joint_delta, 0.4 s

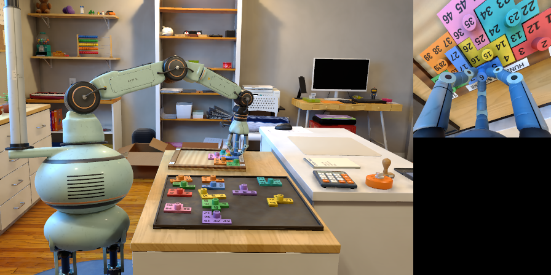R joints 83 66 49 13 69 -8, 53 -658 769, 2 9 -100, 16 -98 -9, 16, tips 0 -17 147, 14 8 147, -13 7 146. Torso joints 190. Base. Camera -1521 -6 1197, 93 -30 -21, -30 -95 2

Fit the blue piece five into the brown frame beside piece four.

R499509499501491499485t500508496i492492495m505495497
